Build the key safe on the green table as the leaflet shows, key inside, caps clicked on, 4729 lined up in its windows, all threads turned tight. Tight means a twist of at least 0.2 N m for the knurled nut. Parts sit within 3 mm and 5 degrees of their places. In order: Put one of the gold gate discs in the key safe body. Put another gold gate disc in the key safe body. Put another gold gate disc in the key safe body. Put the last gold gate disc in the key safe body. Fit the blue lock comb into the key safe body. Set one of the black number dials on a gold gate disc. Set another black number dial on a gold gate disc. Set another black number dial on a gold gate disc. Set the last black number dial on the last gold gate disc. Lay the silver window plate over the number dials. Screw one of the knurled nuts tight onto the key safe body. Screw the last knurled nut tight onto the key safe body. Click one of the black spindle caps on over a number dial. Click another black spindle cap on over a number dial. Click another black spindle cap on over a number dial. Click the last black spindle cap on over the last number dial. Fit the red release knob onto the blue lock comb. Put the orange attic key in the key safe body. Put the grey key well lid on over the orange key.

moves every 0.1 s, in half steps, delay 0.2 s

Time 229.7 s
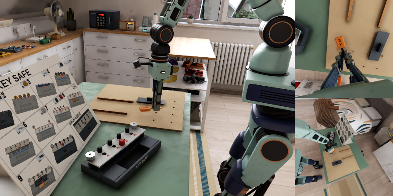C523 R512598470499600500476500597007e557451483

R465496367500456500500
R465500364500456500500
R468500367498456501500
R468500367499456503500
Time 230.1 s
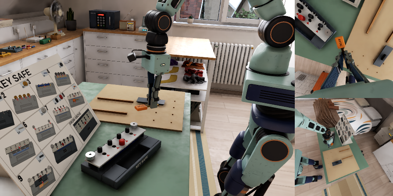C523 R506586447500600500451500587007e557450475

R469500369499458503500
R470502375498460501500e460546452
R479518408498470501500
R484532445497482502500
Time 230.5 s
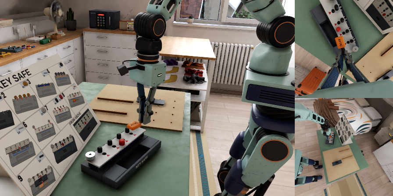C523 R499586418499600501425499566007e548459463

R492532474497492502500
R497522492
R500510500
hold
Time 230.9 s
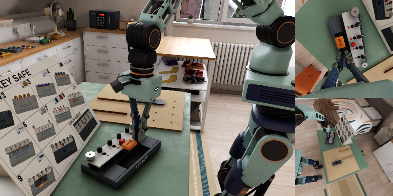C523 R496592404499600500416500554007e542467456

hold
hold
R500522500500498500500
R500544500
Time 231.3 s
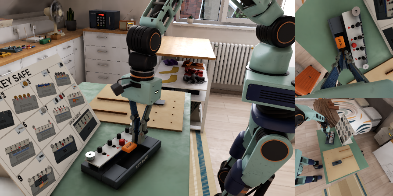C523 R496593404499600499416499554007e542468456

R497546499
R497534499
R500524500
R503518501
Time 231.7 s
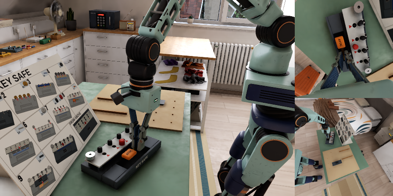C523 R496599404499600499415500553007e539471455

R501514502
R500512500
R499508498
hold
